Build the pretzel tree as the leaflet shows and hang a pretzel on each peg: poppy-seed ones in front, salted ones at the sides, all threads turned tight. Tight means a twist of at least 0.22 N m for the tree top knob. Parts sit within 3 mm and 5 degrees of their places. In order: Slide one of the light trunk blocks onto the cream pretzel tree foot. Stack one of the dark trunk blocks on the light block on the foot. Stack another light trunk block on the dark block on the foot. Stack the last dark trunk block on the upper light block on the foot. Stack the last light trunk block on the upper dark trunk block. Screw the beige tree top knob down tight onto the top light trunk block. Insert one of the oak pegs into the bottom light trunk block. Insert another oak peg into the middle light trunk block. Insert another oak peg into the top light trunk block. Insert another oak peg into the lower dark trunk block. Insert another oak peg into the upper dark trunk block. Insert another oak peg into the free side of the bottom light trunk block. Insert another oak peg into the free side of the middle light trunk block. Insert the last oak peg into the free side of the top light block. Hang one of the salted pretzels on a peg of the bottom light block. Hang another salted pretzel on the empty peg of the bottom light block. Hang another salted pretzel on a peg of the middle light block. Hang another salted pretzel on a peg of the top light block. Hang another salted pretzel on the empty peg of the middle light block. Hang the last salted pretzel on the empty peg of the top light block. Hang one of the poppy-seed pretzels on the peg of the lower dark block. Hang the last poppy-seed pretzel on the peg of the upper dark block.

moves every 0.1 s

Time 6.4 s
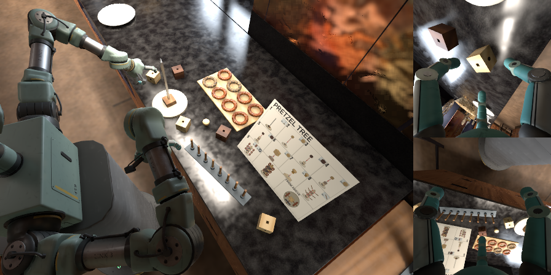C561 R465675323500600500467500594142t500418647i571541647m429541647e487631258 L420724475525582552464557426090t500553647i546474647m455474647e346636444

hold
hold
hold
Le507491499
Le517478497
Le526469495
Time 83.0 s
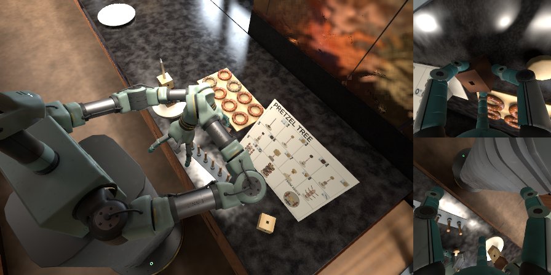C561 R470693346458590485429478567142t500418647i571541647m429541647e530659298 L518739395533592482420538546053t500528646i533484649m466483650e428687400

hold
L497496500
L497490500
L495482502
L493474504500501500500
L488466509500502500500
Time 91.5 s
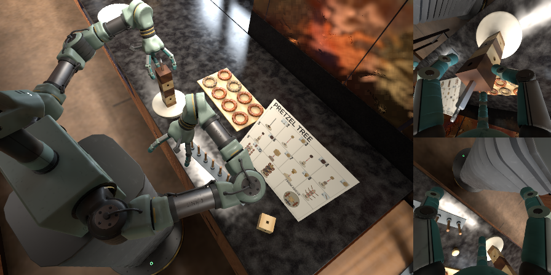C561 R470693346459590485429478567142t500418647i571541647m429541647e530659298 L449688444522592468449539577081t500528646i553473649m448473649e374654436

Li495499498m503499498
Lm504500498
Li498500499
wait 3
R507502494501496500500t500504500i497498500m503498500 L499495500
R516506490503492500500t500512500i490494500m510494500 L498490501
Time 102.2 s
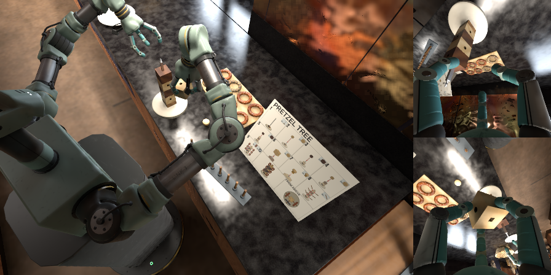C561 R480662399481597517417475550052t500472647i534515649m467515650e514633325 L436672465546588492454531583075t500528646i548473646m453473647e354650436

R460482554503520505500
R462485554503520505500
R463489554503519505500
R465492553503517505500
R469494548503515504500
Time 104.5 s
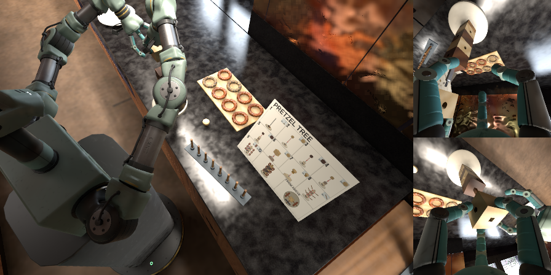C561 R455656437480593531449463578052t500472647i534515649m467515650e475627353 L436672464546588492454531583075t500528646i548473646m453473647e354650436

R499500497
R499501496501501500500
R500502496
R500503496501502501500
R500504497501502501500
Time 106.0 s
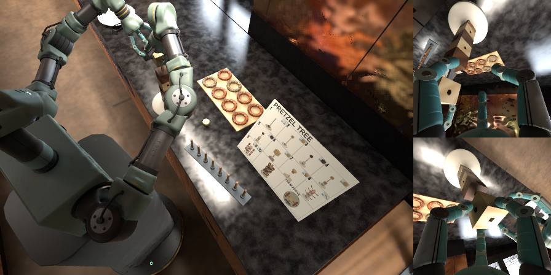C561 R454663437479592533453461579052t500472647i534515649m467515650e482634352 L436672464546588492454531583075t500528646i548473646m453473647e354650436

R500504497
R500504497
R500505497
R499504497
R499503497
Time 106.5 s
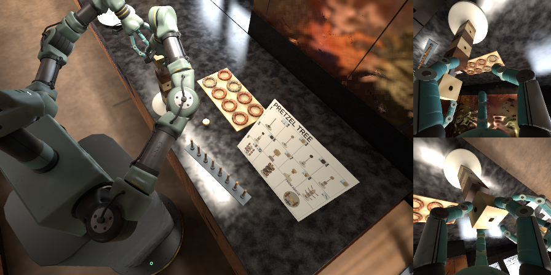C561 R455666437479592533453461579052t500472647i534515649m467516650e483636352 L436672464546588492454531583075t500528646i548473646m453473647e354650436

hold
R500500497
hold
hold
R499505497
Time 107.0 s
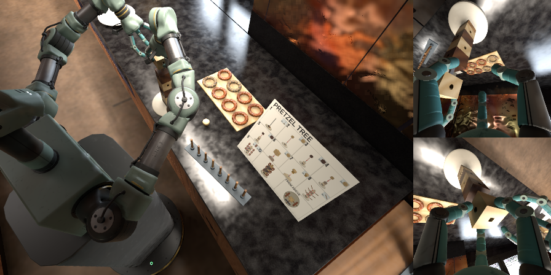C561 R455667437479592533453461579052t500472647i534514649m467516650e483637352 L436672464546588492454531583075t500528646i548473646m453473647e354650436

R499512497
R500518497
R500518498500499500500
R500516497
R500512497
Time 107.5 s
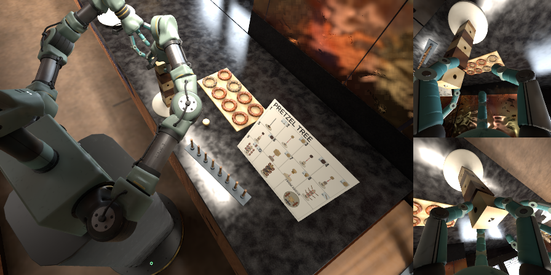C561 R454674437479592533452461579052t500472647i533515650m466516650e485642352 L436672465546588492454531583075t500528646i548473646m453473647e354650436

R500507497
R500504497
hold
hold
hold
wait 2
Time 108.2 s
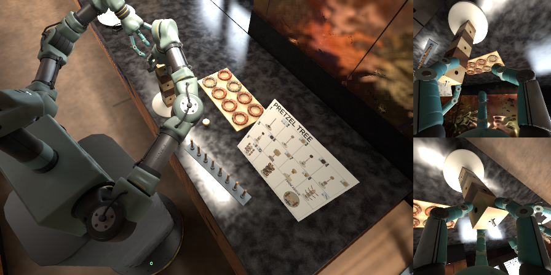C561 R455676437479592533452461579052t500472647i533515650m466516650e486644352 L436672464546588492454531583075t500528646i548473646m453473647e354650436

hold
Ri517510500m483510500
Ri519511500m481511500
Ri520511500m480511500
Ri510507498m491506498
Ri500502497m501502497
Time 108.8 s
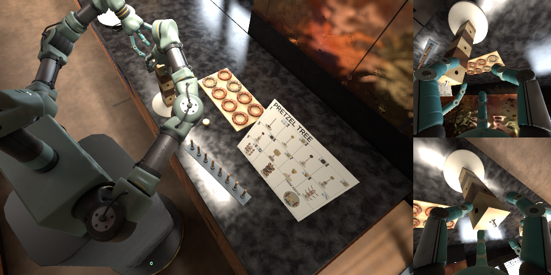C561 R455677437479592533452461579082t500472647i553527649m447528649e486644352 L436672464546588492454531583075t500528646i548473646m453473647e354650436

Ri496501498
Ri495500498m505499498
Ri497500499
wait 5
R500498499
hold
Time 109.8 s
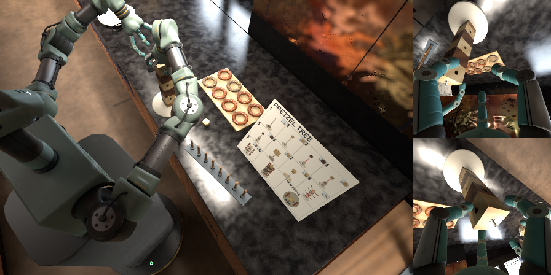C561 R455676437479592533452461579075t500472647i547527647m453527647e486644352 L436672464546588492454531583075t500528646i548473646m453473647e354650436

hold
hold
R500495496 Lt500507500i496502500m504502500
R501490495 Li489506500m510506500
R503484493 Li489506500m510506500
R504480492 Li489506500m510506500
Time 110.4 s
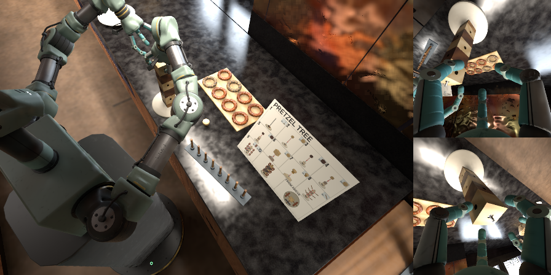C561 R455673436479592533452461579075t500472647i547527647m453527647e486642352 L436672464546588492454531583066t500535647i538478647m462478647e354650436

R505476490 Lt500498500i497501500m503501500
R505472488 Lt500488496i486508496m514508496
R509469486502499500500e505487494 Lt500501500i496502500m505502500
R513468482504498501500 L500497497t500499500i495503500m505503500
R520467478506496502500 L504491493499499501500t500507502i502499502m498499502
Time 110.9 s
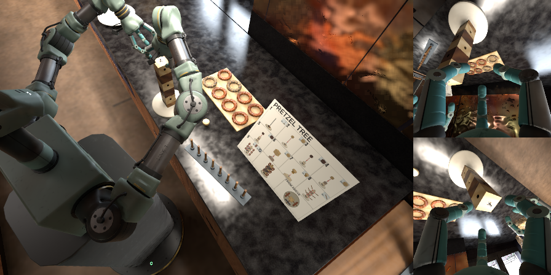C561 R459660431478591536451458577075t500472647i547527647m453527647e490636348 L436672464546588492454532583050t500532646i529483646m471483646e354650436

R526466473509495502500 L510482488499497502500
R533465468512493502500 L518474481498495503500
R539465463515491502500 L523469475498494505500
R544465460518490502500 L531468468497492506500
R546465458519490502500 L538470462497490507500
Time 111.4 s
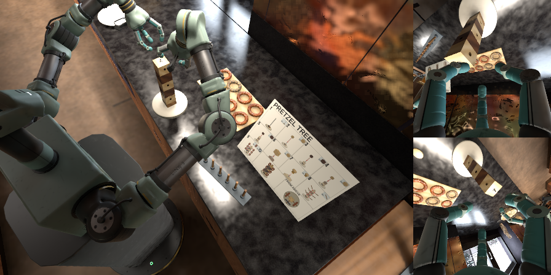C561 R476644417470580552444441559075t500472647i547527647m453527647e509636333 L446660455541591493444531577054t500535647i530483647m470482647e363642436

R546465458520490502500 L545479458497489508500
R545465459519491502500 L549488455497489508500
R544466460519491501500 L553498454497489508500
R542467462519492500500 L555506453497489508500e563497482
R537471466517494500500 L554513454498489508500
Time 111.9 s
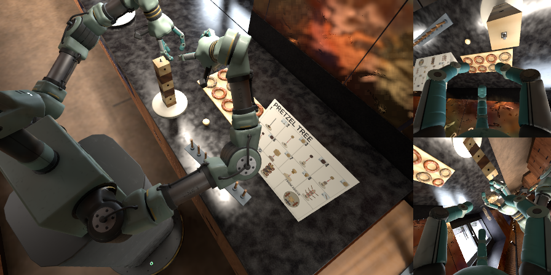C561 R496628399460561569439427530075t500472647i547527647m453527647e524642311 L470658435530595495428526564054t500535647i530483647m470482647e387634430

R531475471515495500500 L551519456498488507500
R524481478511496500500 L544527461499488507500
R517485484508497499500 L538535467499489507500
R508491491505499499500 L529544474499489506500
Re500504501 L523551480499489506500
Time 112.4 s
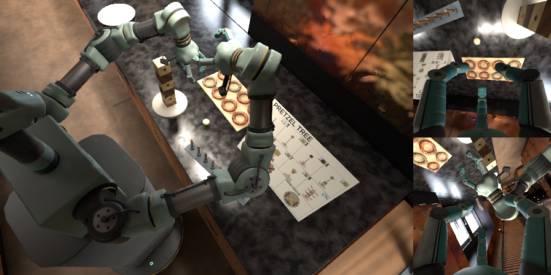C561 R506621391457550575438423516075t500472647i547527647m453527647e528644302 L489673419519598497415518549054t500535647i530483647m470482647e410639421

L517558484499489506500
L514562487499489506500
L512564488500489506500
L512564488500489506500
R498498499 L512563486500490506500
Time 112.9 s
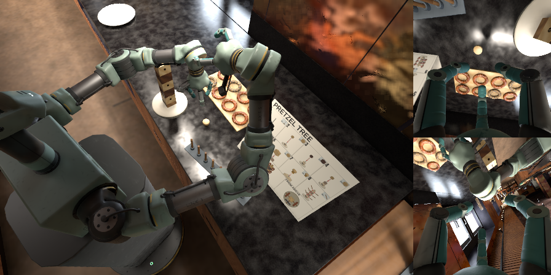C561 R506621391457550575438423516075t500472647i547527647m453527647e528645302 L496703414509600498406509533054t500535647i530483647m470482647e420656416

L512561487500490506500
L510555489501491505500
L509546491501492504500
L506536493501493503500
L504527494501495503500
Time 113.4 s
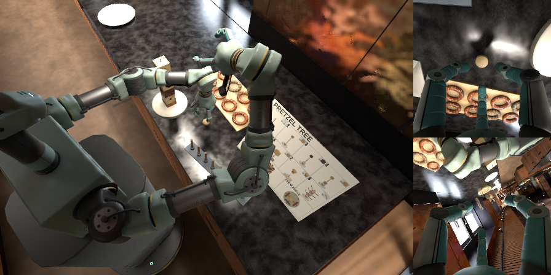C561 R506621391457550575438423516075t500472647i547527647m453527647e528645302 L501726409501600500402501520054t500535647i530483647m470482647e429669406

L501515496
hold
hold
L497499500
hold
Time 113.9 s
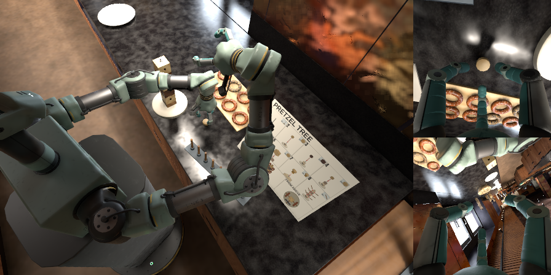C561 R506621391457550575438423516075t500472647i547527647m453527647e528645302 L502729409500600500402500519054t500535647i530483647m470482647e430671404

L498499500
hold
hold
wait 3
R496499501 L497498500
R496499502 L496497500
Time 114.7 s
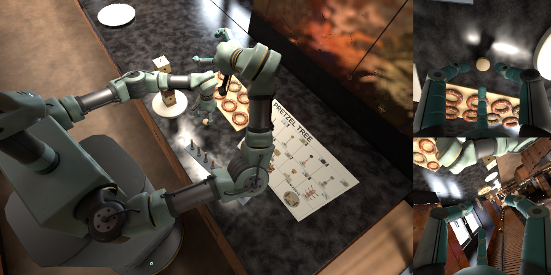C561 R506621391457550575438423516075t500472647i547527647m453527647e528645302 L502729409500600500402500519054t500535647i530483647m470482647e430671404

R496499502
L497498500
hold
hold
L498504499500499500500
L498509500
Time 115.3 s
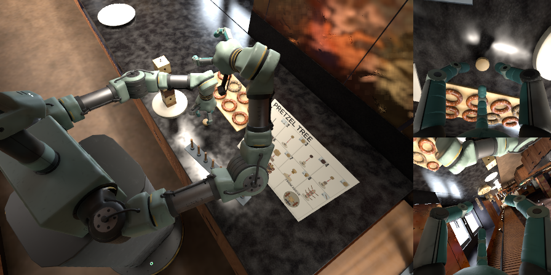C561 R506621392457550575438423516075t500472647i547527647m453527647e528645303 L501729409500600500402500519054t500535647i530483647m470482647e430671404

L498515500
L498517501
L498517500
L497516500e504506494
L497514499e503502495
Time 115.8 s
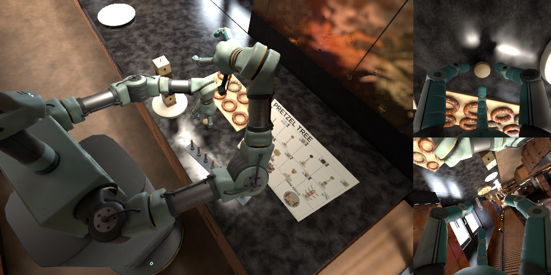C561 R506621392457550575438423516075t500472647i547527647m453527647e528645303 L501737409500600500402500518054t500535647i530483647m470482647e430675403

L498511499
L498508499
L498506499
hold
hold
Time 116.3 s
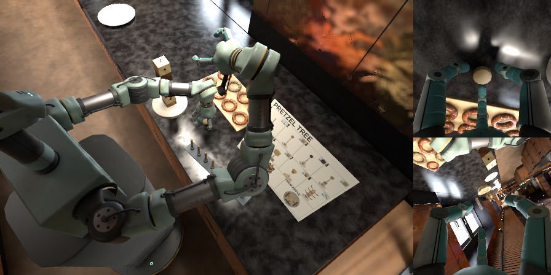C561 R506621392457550575438423516075t500472647i547527647m453527647e528645302 L501741409500600500402500518054t500535647i530483647m470482647e431676402

hold
Lt500496500i496502500m504502500
Lt500488500i490506500m511506500
Lt500497500i496502499m504503499
Lt500487496i483510493m517510493
Lt500497499i497502499m503501499
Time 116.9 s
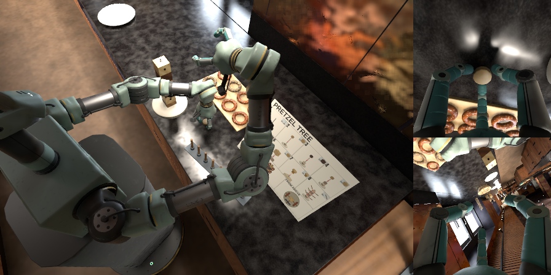C561 R506621392457550575438423516075t500472647i547527647m453527647e528645302 L501741409500600500402500518034t500526646i521488645m479488645e431676402

Lt500488496i487508495m514508494
Lt500479490i476514485m525514485
Lt500473486i468518478m532519477
Lt500476487i471516480m529517480
Lt500478489i473515483m526516482
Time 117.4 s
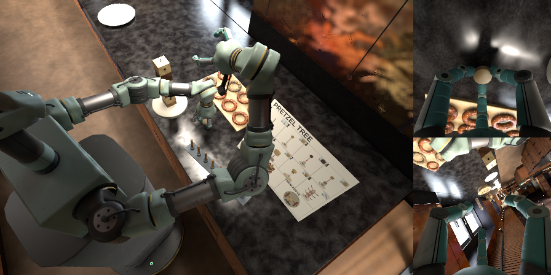C561 R506621392457550575438423516075t500472647i547527647m453527647e528645302 L501741409500600500402500518027t500523645i518489644m482489645e431676402

Lt500479490i476514485m525515484
Lt500480491m524515485
Lt500481491i477514486m523514486
Li478513486
Lt500482492i478513488m522513487
L498494500i479512488
L497489500m521513487
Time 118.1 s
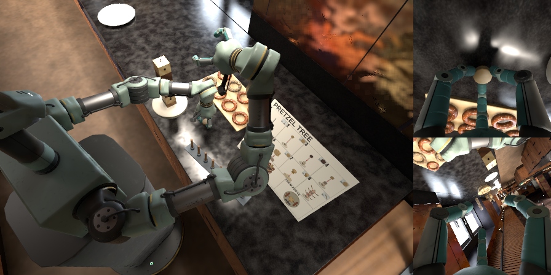C561 R506621392457550575438423516075t500472647i547527647m453527647e528645302 L501740409500600500402500518028t500523645i519489645m482489645e431676402

L496480500t500483492
L494474501499499500500
L492463504m520513488
L488456506499498500500
L483446509500498500500
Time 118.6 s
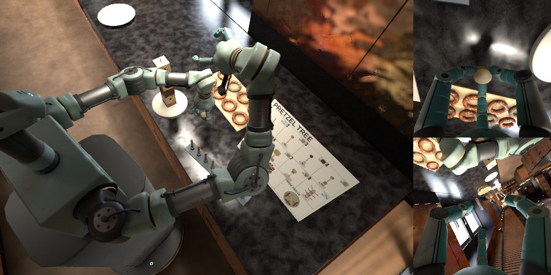C561 R506621392457550575438423516075t500472647i547527647m453527647e528645302 L499726411500600500401500516028t500523645i519489645m482489645e428669407

L478442512500497500500
L474437515500496500500
L471436518500496500500
L468435520500496500500
L465436521499496500500
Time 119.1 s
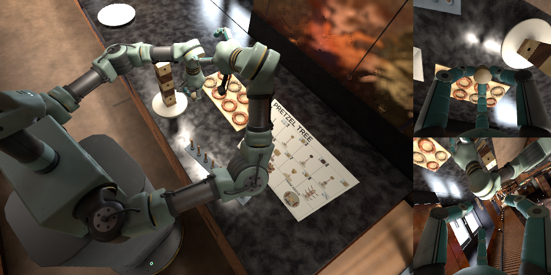C561 R506621392457550575438423516075t500472647i547527647m453527647e528645302 L487698419501600500401501511028t500523645i519489645m482489645e417652418

L463438521499496500500
L462439522499496501500
L462441523500496501500
L461442524500496501500
L460448525500496500500
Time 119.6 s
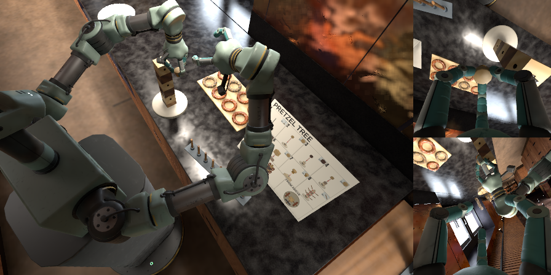C561 R506621392457550575438423516075t500472647i547527647m453527647e528645302 L470671429500600500400500504028t500523645i518489645m482489645e403633424

L459456525500496500500
L461466524500496500500
L465475521500497500500
L471485517
L477492513500498501500
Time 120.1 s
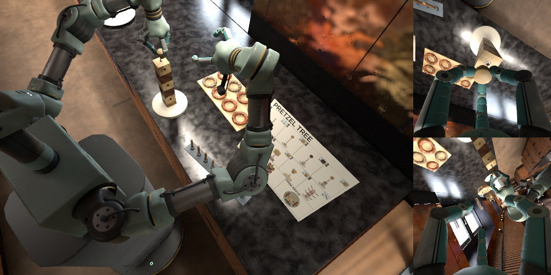C561 R505621392457550575438423516075t500472647i547527647m453527647e528645302 L454658439501600499400501499028t500523645i518489645m482489645e389623426

L485497508
hold
hold
hold
hold
